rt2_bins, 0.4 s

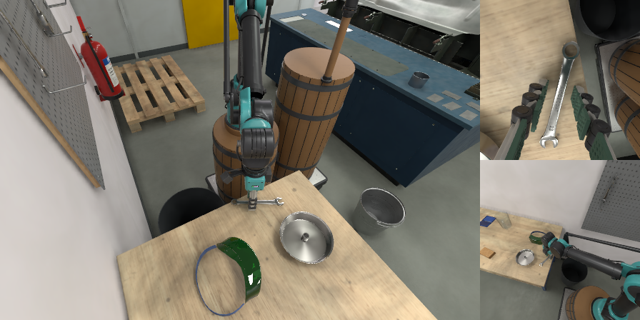R 481 487 21, 0 0 -100, -46 -89 0, 34. Camera 713 804 659, -33 -57 -75, -87 49 2

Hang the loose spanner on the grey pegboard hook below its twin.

0 128 128 128 128 128 128 254
